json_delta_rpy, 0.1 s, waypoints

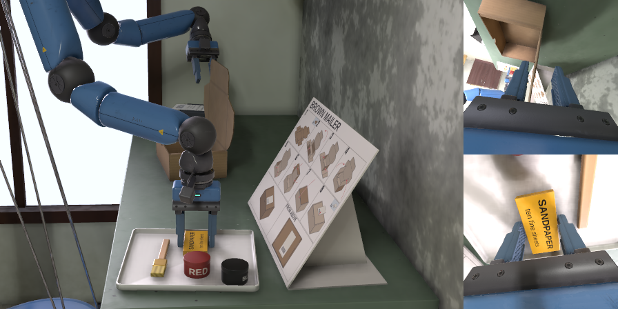R 403 -504 19, 0 0 -100, -98 22 0, 53. L 576 216 215, -2 -68 -73, 100 1 -4, 38. Base. Camera 160 -1714 593, 24 92 -30, 97 -25 2

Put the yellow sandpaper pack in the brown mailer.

{"right": {"position": {"x": -0.3, "y": 0.1, "z": -0.6}, "grip": 0.53}, "left": {"position": {"x": -0.1, "y": 0.1, "z": 0.1}}, "base": {"forward": -0.2, "left": 0.7, "turn_left": 0.0}}
